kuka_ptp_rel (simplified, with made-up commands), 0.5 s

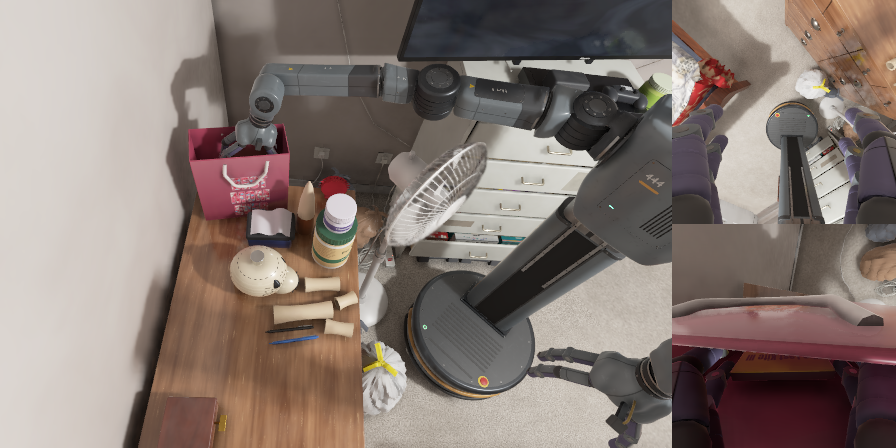R joints 75 67 -87 18 -79 67 -17, 581 -879 1056, 19 -15 -97, -81 53 -24, 123, tips 22 -73 178, 22 70 179, -22 78 178, -22 -79 177. L joints 94 46 -83 99 -86 99 -36, 555 104 1243, 0 0 -100, 0 -100 0, 151, tips 22 88 176, 22 -88 176, -22 -88 176, -22 88 176. Torso joints 806. Camera 1039 -210 1996, -45 -30 -84, -70 70 12

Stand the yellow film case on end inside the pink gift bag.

R: PTP_REL {A1 7.47, A2 5.52, A3 -0.45, A4 8.50, A5 -5.86, A6 2.91, A7 3.96}
R: GRIP(151.3)
R: SET_thumb({thumb_x 0.0, thumb_y -4.1, thumb_z -0.9})
R: SET_index({index_x 0.0, index_y 3.1, index_z -0.7})
R: SET_middle({middle_x 0.0, middle_y 1.8, middle_z -0.3})
R: SET_ring({ring_x 0.0, ring_y -2.0, ring_z -0.7})
L: PTP_REL {A1 -0.02, A2 -0.04, A3 -0.02, A4 -0.08, A5 -0.02, A6 -0.01, A7 -0.04}
